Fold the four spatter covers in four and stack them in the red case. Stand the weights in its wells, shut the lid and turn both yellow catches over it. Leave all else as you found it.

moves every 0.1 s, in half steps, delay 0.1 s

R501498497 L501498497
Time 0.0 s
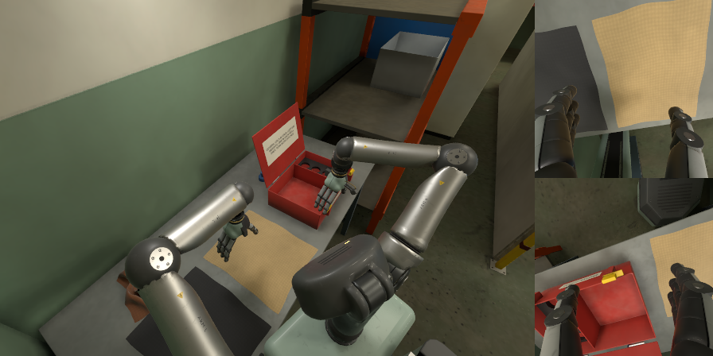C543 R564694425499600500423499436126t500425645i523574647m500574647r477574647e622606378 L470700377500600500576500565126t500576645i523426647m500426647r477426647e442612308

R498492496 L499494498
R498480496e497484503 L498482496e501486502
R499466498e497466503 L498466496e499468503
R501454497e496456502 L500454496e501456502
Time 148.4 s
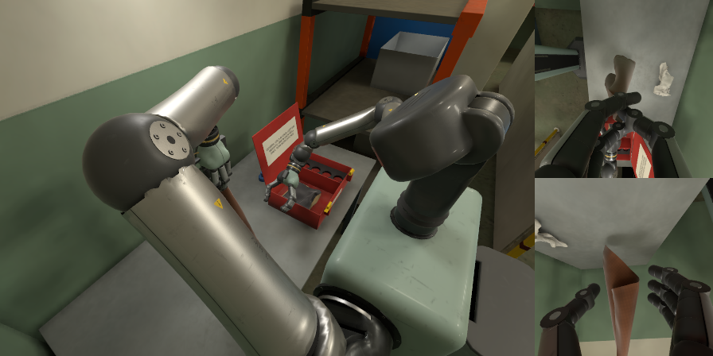C543 R505692418453557433582500442069t500456645i523543646m500542647r477543646e603605445 L461620372500600500418500558000t500500641i523513639m500487649r477513640e467538296

hold
hold
hold
hold
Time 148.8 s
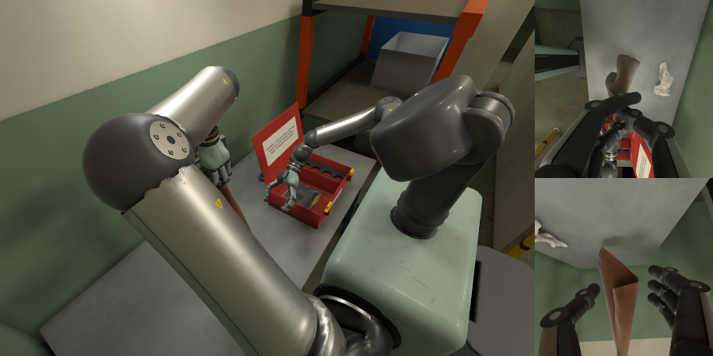C543 R505692418453557433582500442069t500456645i523543646m500542647r477543646e603605445 L461620372500600500418500558000t500500641i523513639m500487649r477513640e467538296

hold
hold
hold
hold
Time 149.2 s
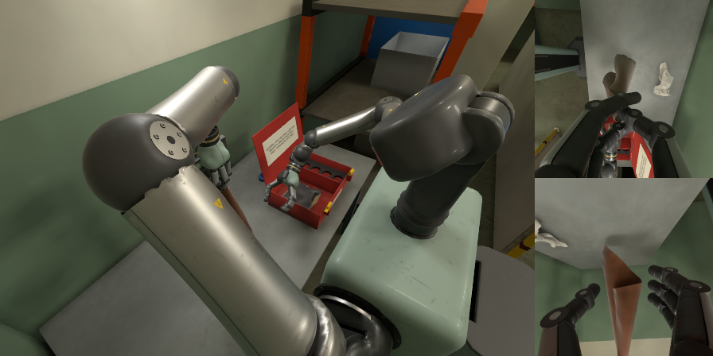C543 R505692418453557433582500442069t500456645i523543646m500542647r477543646e603605445 L461620372500600500418500558000t500500641i523513639m500487649r477513640e467538296

hold
hold
hold
hold
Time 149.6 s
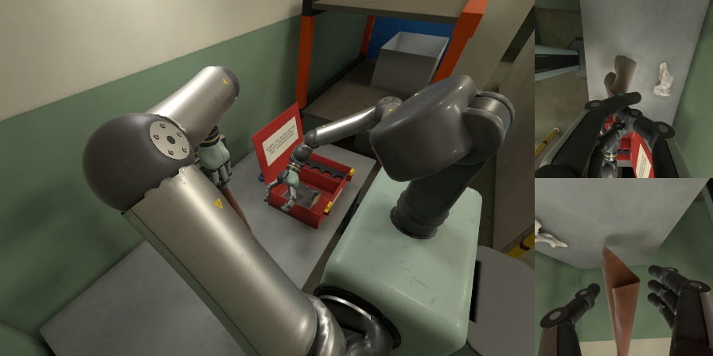C543 R505692418453557433582500442069t500456645i523543646m500542647r477543646e603605445 L461620372500600500418500558000t500500641i523513639m500487649r477513640e467538296

hold
hold
hold
hold
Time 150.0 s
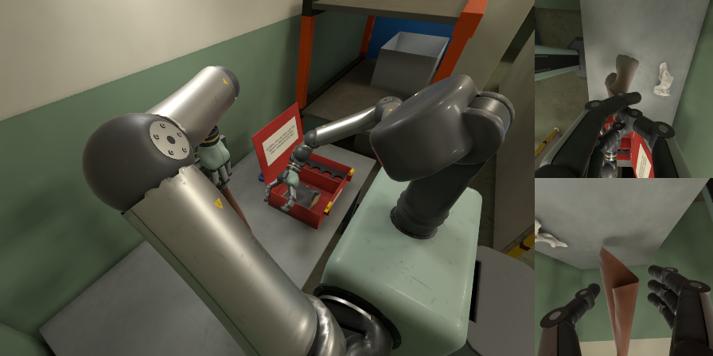C543 R505692418453557433582500442069t500456645i523543646m500542647r477543646e603605445 L461620372500600500418500558000t500500641i523513639m500487649r477513640e467538296

hold
hold
hold
hold
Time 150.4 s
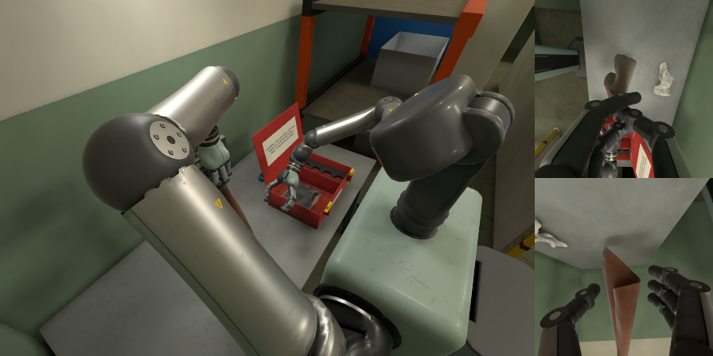C543 R505692418453557433582500442069t500456645i523543646m500542647r477543646e603605445 L461620372500600500418500558000t500500641i523513639m500487649r477513640e467538296

hold
hold
hold
hold
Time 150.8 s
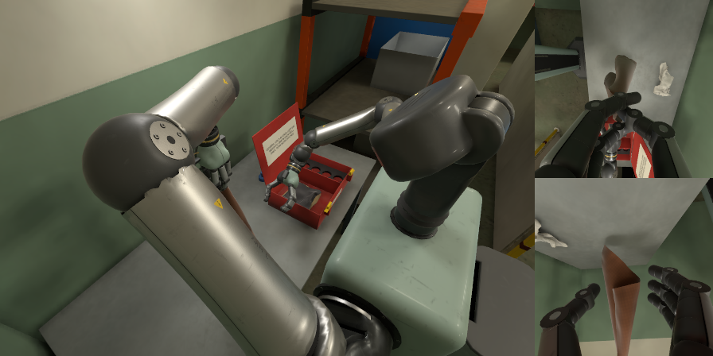C543 R505692418453557433582500442069t500456645i523543646m500542647r477543646e603605445 L461620372500600500418500558000t500500641i523513639m500487649r477513640e467538296

hold
hold
hold
hold
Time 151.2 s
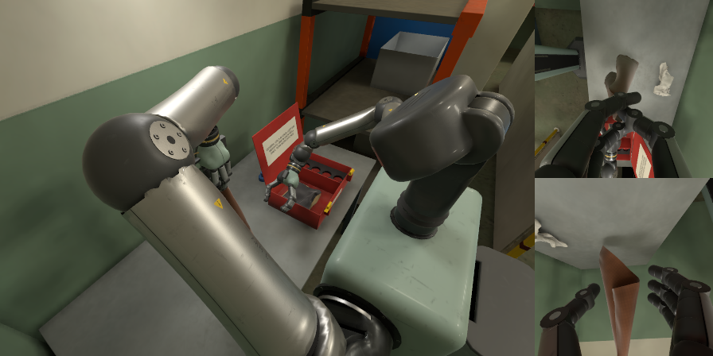C543 R505692418453557433582500442069t500456645i523543646m500542647r477543646e603605445 L461620372500600500418500558000t500500641i523513639m500487649r477513640e467538296

R500498496t500503500i500497500m500498500r500497500 L500498496500504500500
R498500496498500501500t500506500i500494500m500494500r500494500 L500498496500510500500
R498500494t500509500i500491500m500491500r500490500 L500498496500514500500
R498502494499500503500t500511500i500489500m500489500r500489500 L500500496500518500500
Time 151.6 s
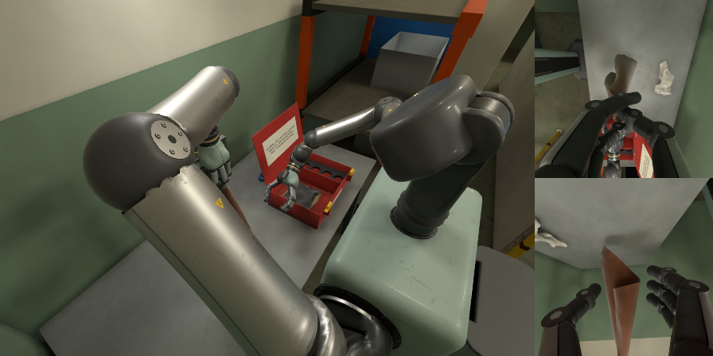C543 R505692418452556432582500442061t500460645i523538646m500538647r477538646e603605445 L460620372500600500422500563000t500500641i523513639m500487649r477513640e468538296

R496502495497500503500t500502500i500499500m500499500r500499500 L501500493500522500500
R496502495t500507499i500496500m500496500r500497500 L501500493500522500500
R495502493496500502500t500502500r500498500 L499500494502522499500
R495502493t500505500i500495500m500495500r500495500 L499498494502524499500
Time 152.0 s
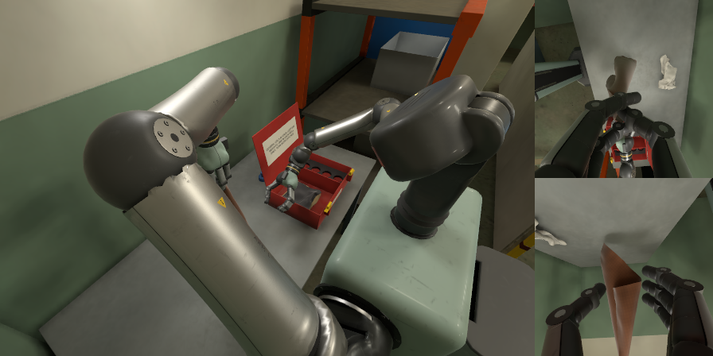C543 R504693417452554431582500442049t500467645i523533646m500533647r477533646e601606445 L460620372500600500434500575000t500500641i523513639m500487649r477513640e468537295

R498502494497500503500t500504500i500495500m500495500r500495500 L499498494500524500500
R498502494497500503500t500506499i500497499m500497499r500498499 L500500496500522500500
R498504494496502502500t500501500i500499500m500499500r500499500 L500500496501522502500
R496502495496502502500t500503500i500499500m500498500r500499500 L499498494501524502500
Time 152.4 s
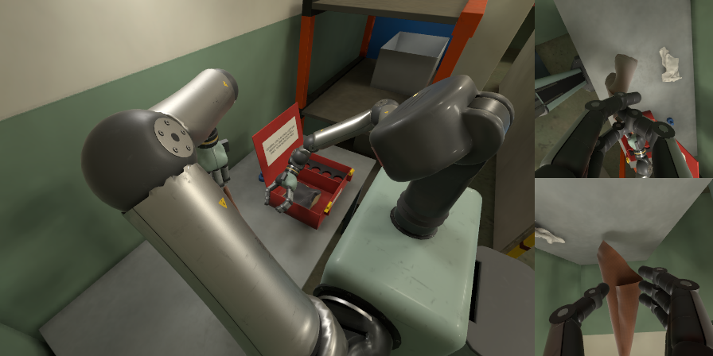C543 R503694417450551430582500442040t500471644i523529646m500529646r477529646e601608445 L460620372500600500448500585000t500500641i523513639m500487649r477513640e469537295

R495502493497500503500t500507499i500496500m500495500r500496500 L499498494500522500500
R495502493t500501500i500500501m500499500r500500501 L499500494500522500500
R496502495496500502500t500498500i500500501r500500501 L499500494500524500500
R496502495496500502500i500501500r500501500 L499500494500522500500
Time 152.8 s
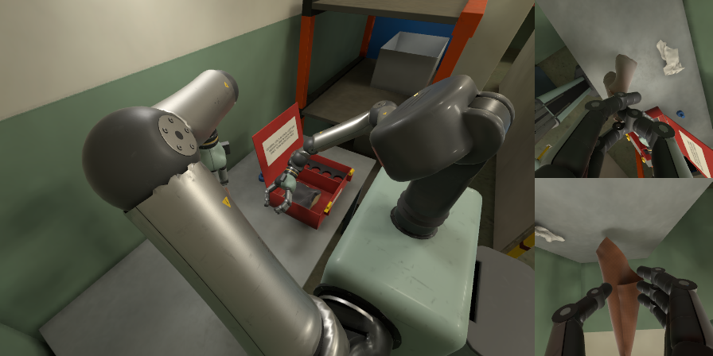C543 R502694416450549429582500442036t500473644i523528647m500527647r477528647e600609446 L460621371500600500464500593000t500499641i523513639m500487649r477513640e470536294

R495502493497500503500 L499500494500522500500
R496502495497500503500 L501498493500524500500
R498502494 L502498495500524500500
R497502493496500502500 L500500496502522499500
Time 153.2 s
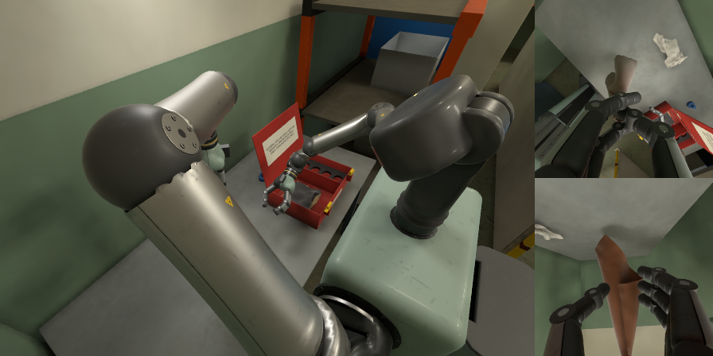C543 R501695416449546428582500442039t500470644i523528646m500528647r477528646e598610446 L460621371500600500481500598000t500499641i523513639m500487649r477513640e471535293

R495502493497500503500 L499500494502522499500
R496504495497500503500 L499500492500522500500
R496502495 L499500494500522500500
R496502495496500502500 L502498495500524500500
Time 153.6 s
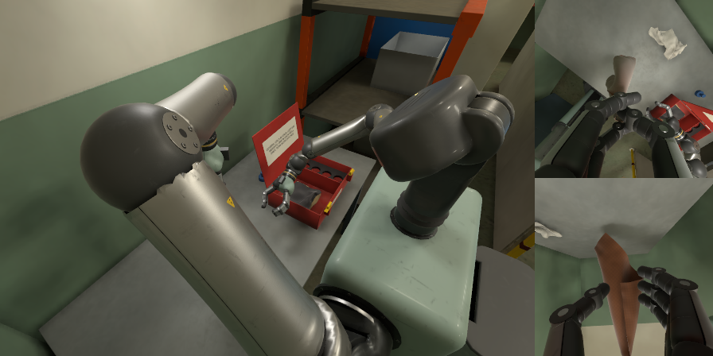C543 R500696415448544426582500442040t500470644i523528646m500528647r477528646e597612446 L459621370500600500498500600000t500499641i523513639m500487649r477513640e471534293

R496502495496502502500 L502498495500524500500
R497502493497502503500 L499500494500522500500e510494504
R497502493497500503500 L499500494500522500500
R496502495 L499500494500524500500
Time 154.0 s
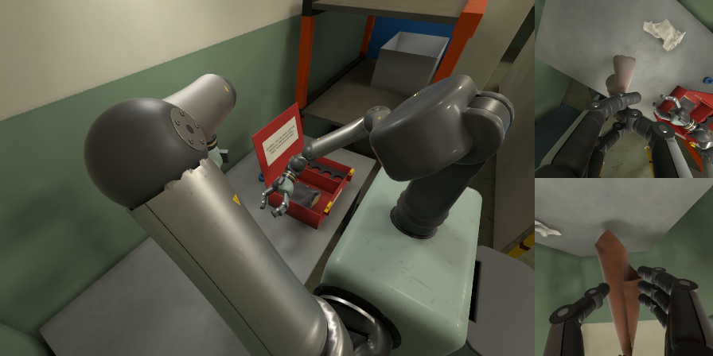C543 R499697414447540425581500442040t500470644i523528646m500528647r477528646e596614445 L459621370500600500516500599000t500499641i523513639m500487649r477513640e473533292

R493504494496500502500 L499502494500522500500
R492504492497500503500 L499504494500522500500
R492506491495500504500 L499508494500522500500
R489508489495500504500 L499514494500522500500
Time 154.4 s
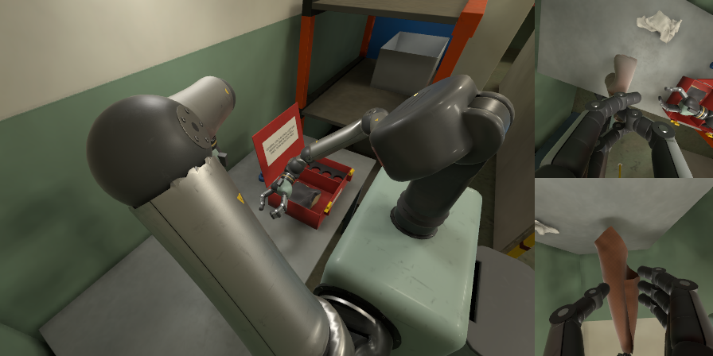C543 R497698413446537424582500442040t500470644i523528646m500528647r477528646e594616445 L459623369500600500532500595000t500499641i523513639m500487649r477513640e474532292

R486514488493500505500 L499524494502520499500
R483514486490500507500 L499530494502518499500
R480516484490502507500 L499534494500518500500
R480516483490502507500 L498536494500518500500
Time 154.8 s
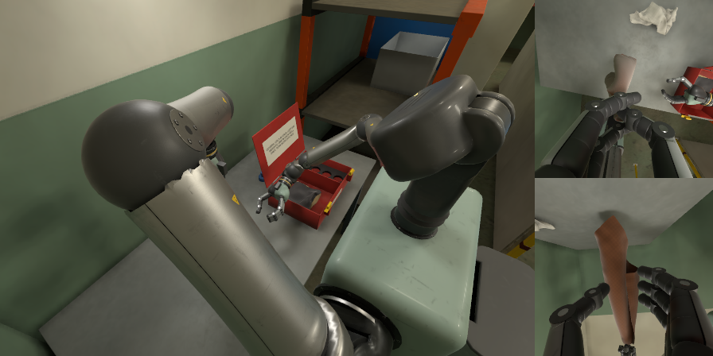C543 R494701411445531422582500442040t500470644i523528646m500528647r477528646e591621445 L459628369500600500544500590000t500499641i523513639m500487649r477513640e472533292

R482516484491500508500 L499534494500518500500
R483514486492500508500 L499532494501516502500
R486510488493502505500 L499526494501512502500
R491508489494502502500 L500518496502510499500
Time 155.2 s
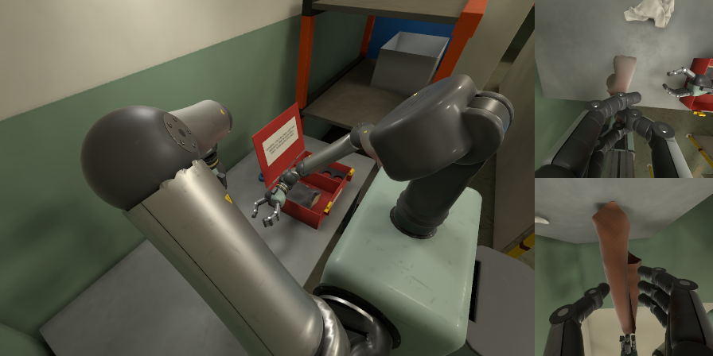C543 R489705408443522421581500442040t500470644i523528646m500528647r477528646e587629442 L458637368499600500556500583000t500499641i523513639m500487649r477513640e469536294

hold
R498500496 L500500496
R499498498501500502500
hold
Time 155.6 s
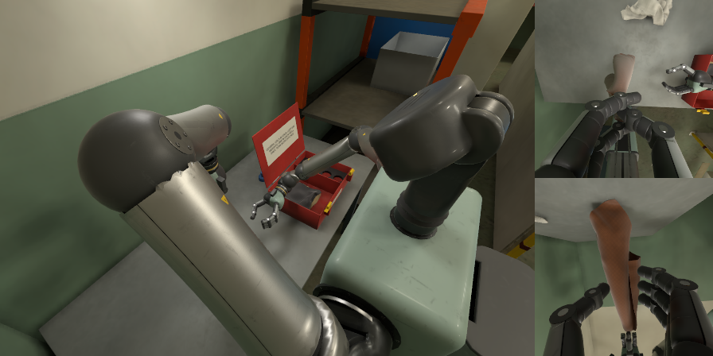C543 R488706408443521420581500442040t500470644i523528646m500528647r477528646e586631442 L458638368500600500558500581000t500499641i523513639m500486649r477513640e469536294

hold
hold
hold
hold
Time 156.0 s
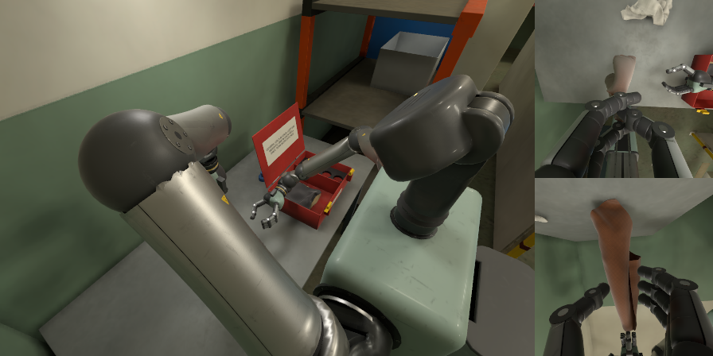C543 R488706408443521420581500442040t500470644i523528646m500528647r477528646e586631442 L458638368500600500558500582000t500499641i523513639m500486649r477513640e469536294

hold
hold
hold
hold
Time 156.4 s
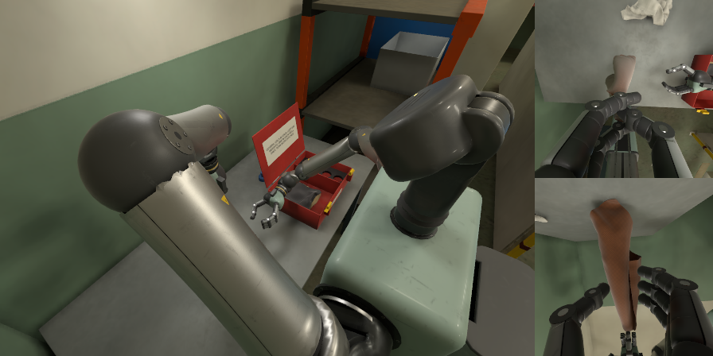C543 R488706408443521420581500442040t500470644i523528646m500528647r477528646e586631442 L458638368500600501558500582000t500499641i523513639m500486649r477513640e469536294

hold
hold
hold
hold
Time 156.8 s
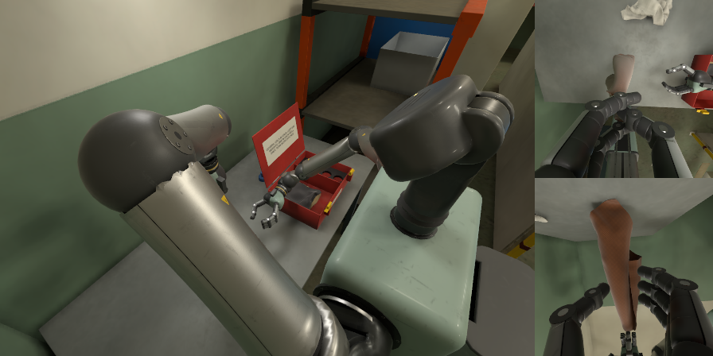C543 R488706408443521420581500442040t500470644i523528646m500528647r477528646e586631442 L458638368500600500558500582000t500499641i523513639m500486649r477513640e469536294

hold
hold
hold
hold
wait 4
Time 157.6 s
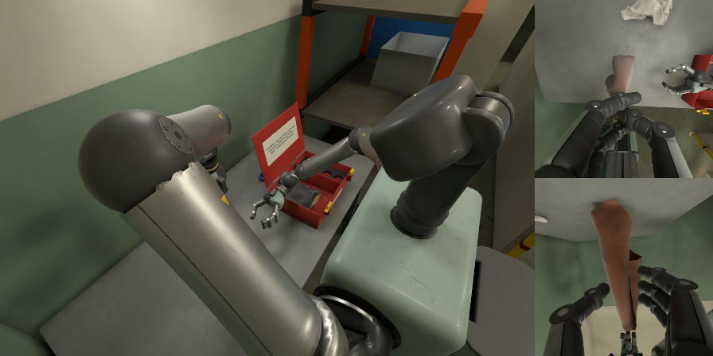C543 R488706408443521420581500442040t500470644i523528646m500528647r477528646e586631442 L458638368500600500558500582000t500499641i523513639m500486649r477513640e469536294

hold
hold
hold
hold
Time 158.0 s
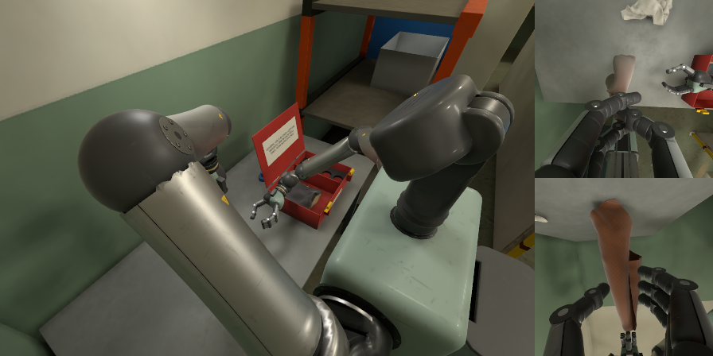C543 R488706408443521420581500442040t500470644i523528646m500528647r477528646e586631442 L458638368500600500558500582000t500499641i523513639m500486649r477513640e469536294

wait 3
R501496491500502500500 L502498495
R500496485500504500500 L504496494
R501496478500508500500 L506494493
R501496471500510500500 L506494493
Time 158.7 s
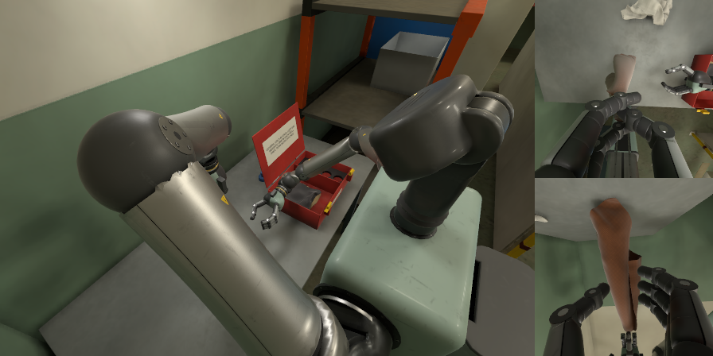C543 R488706406442521421581500441040t500470644i523528646m500528647r477528646e587631442 L459638368500600500558500582000t500499641i523513639m500486649r477513640e469536294

R501496467500510500500 L506496493
R499494468498510501500 L506496493
R499494466498512501500 L506494493
R499496466500512500500 L506494493498500501500
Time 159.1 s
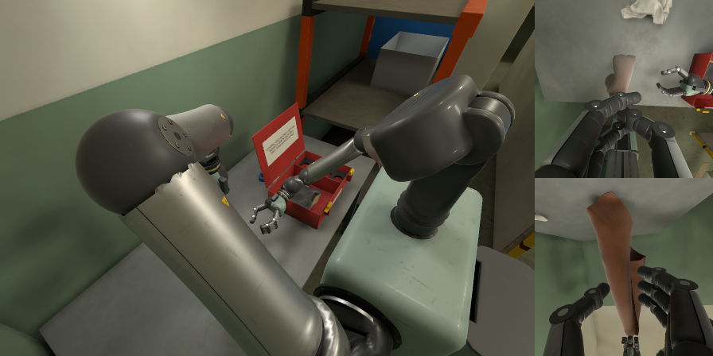C543 R488705400435520426575500434040t500470644i523528646m500528647r477528646e592632441 L460637367500600501558499582000t500499641i523513639m500486649r477513640e469536293

R501496467500512500500 L505494491
R500496465499512503500 L506494493
R500494465499512503500 L506494493
R500494465500512500500 L505496491
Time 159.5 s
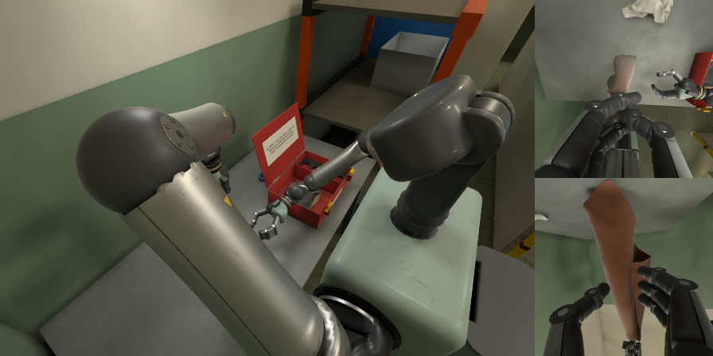C543 R487705393429519432569500427040t500470644i523528646m500528647r477528646e596633440 L461636367500600500558500582000t500499641i523513639m500486649r477513640e470535292

R499496468500512500500 L507496491
R499496466500512500500 L508494492
R500496465500512500500e501508497 L506492493
R501494467499512503500e498508496 L506494493
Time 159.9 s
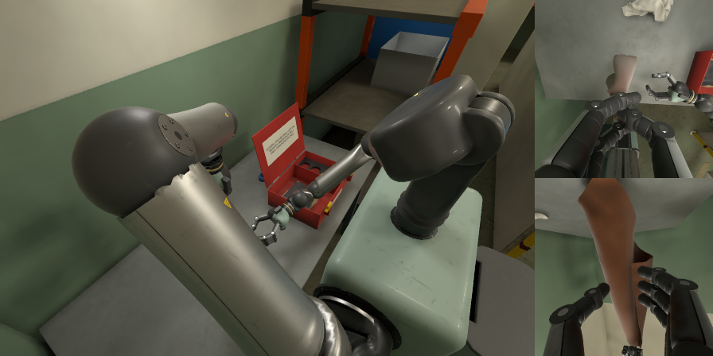C543 R487704386423519439562500421040t500470644i523528646m500528647r477528646e598635439 L462635366500600500558500582000t500499641i523513639m500486649r477513640e470534291

R499496468499510503500e500512496 L506494493
R498498470500510500500 L506494493
R499496477500508500500
R501496482500506500500 L504498494
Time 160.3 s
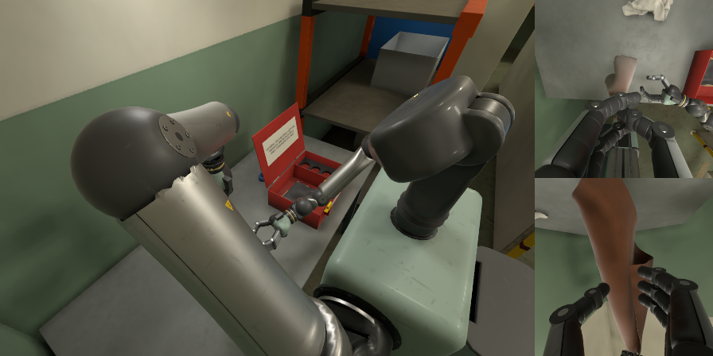C543 R486704380418518445555500417040t500470644i523528646m500528647r477528646e598637438 L463634365500600500558500582000t500499641i523513639m500486649r477513640e470534290

R502498488 L502498495
hold
hold
hold
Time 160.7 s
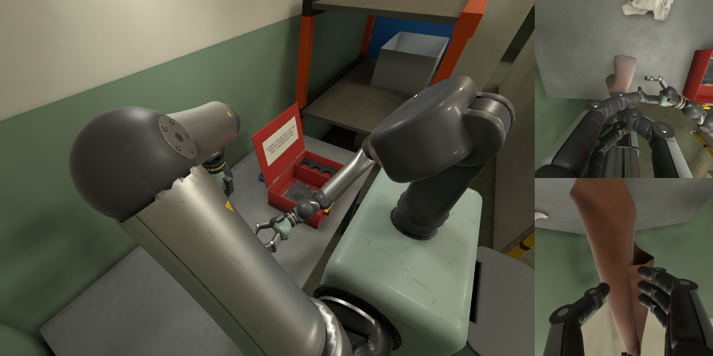C543 R486703378417518447554500416040t500470644i523528646m500528647r477528646e599638438 L463634365500600500558500582000t500499641i523513639m500486649r477513640e470534290

hold
hold
hold
hold
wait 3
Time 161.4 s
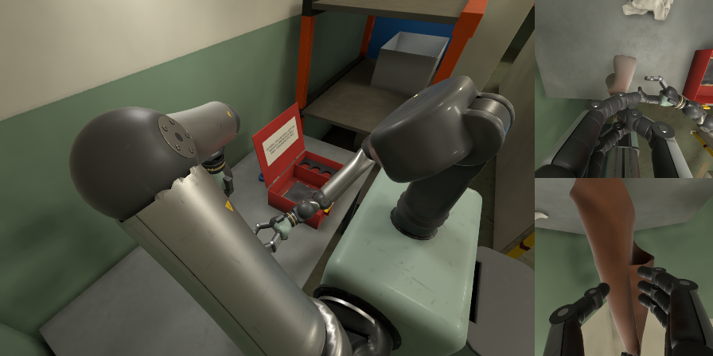C543 R486703379417518447554500416040t500470644i523528646m500528647r477528646e599638438 L463634365500600500558500582000t500499641i523513639m500486649r477513640e470534290

hold
hold
R501498491500498500500t500498500i500502500m500503500r500502500
R501498487499494503500t500494500i500506500m500506500r500506500
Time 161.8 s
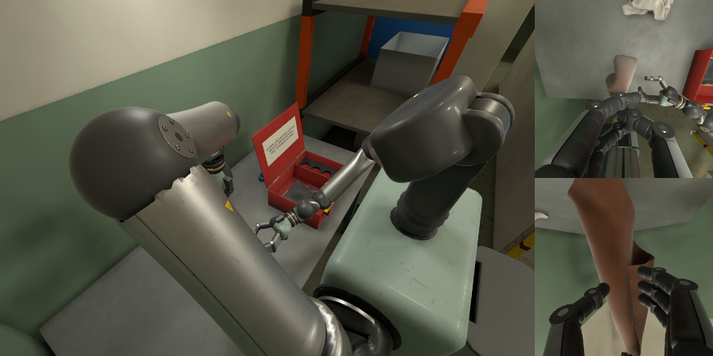C543 R486703378417518447554500416040t500470644i523528646m500528647r477528646e598638438 L463634365500600500558500582000t500499641i523513639m500486649r477513640e470534290

R503498481499490503500t500491500i500509500m500509500r500509500
R503498477499488503500t500491500i500509500m500508500r500509500
R502498473499486503500i500506500r500506500
R503498472499484503500
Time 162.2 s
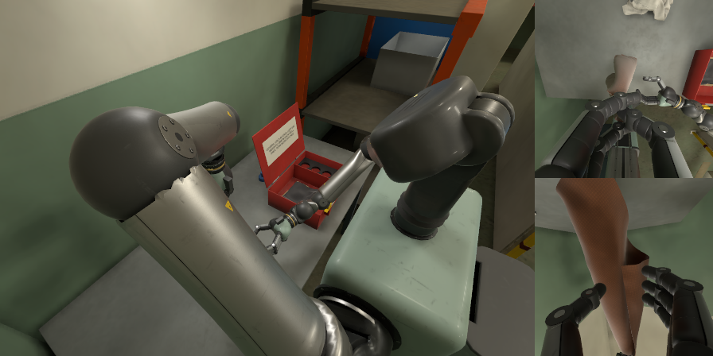C543 R487703374421516440560500420055t500463644i523536646m500536647r477536646e596638438 L463634365500600500558500582000t500499641i523513639m500486649r477513640e470534290

R503496472499484503500
R502496473498484501500
R497498473498484501500
R493498475500484500500
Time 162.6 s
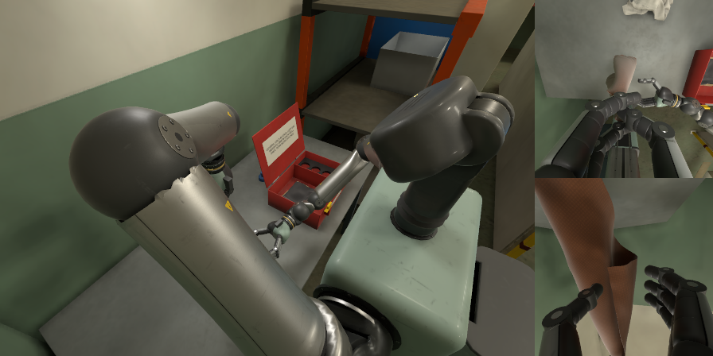C543 R487703369429514431569500428059t500461644i523538646m500537647r477538646e592639438 L463634365500600500558500582000t500499641i523513639m500486649r477513640e470534290

R490498476500486500500
R487498479500486500500
R485498485500486500500
R483498492503488501500
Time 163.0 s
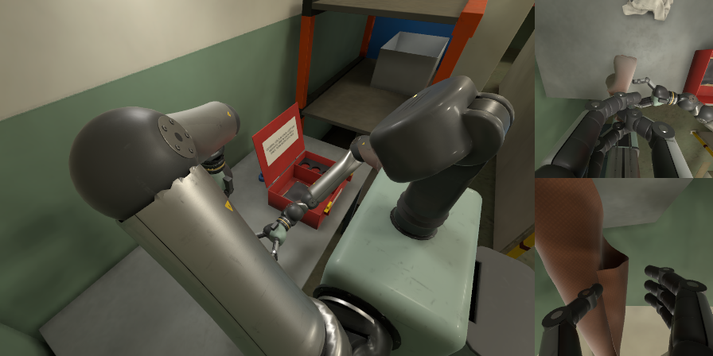C543 R485703364437513424577500436059t500460644i523538646m500537647r477538646e585640438 L463634365500600500558500582000t500499641i523513639m500486649r477513640e470534290

R482498499502490499500
R480500509500494500500
R477498512500494500500
R479498513
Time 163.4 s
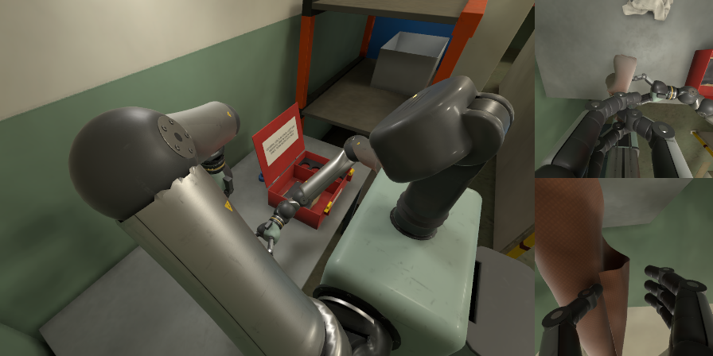C543 R481703365442513420581500441059t500460644i523538646m500537647r477538646e580640438 L463634365500600500558500582000t500499641i523513639m500486649r477513640e470534290

R479498513500496500500
R482498510500496500500
R484498509500496500500
R489500505
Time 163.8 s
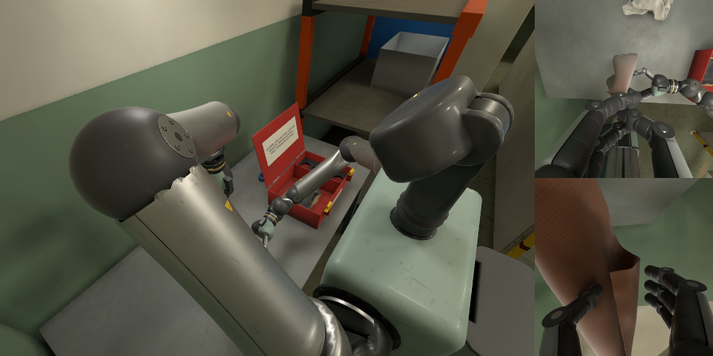C543 R477703368444513418583500444059t500460644i523538646m500537647r477538646e577639438 L463634365500600500558500582000t500499641i523513639m500486649r477513640e470534290

R496500500
hold
hold
hold
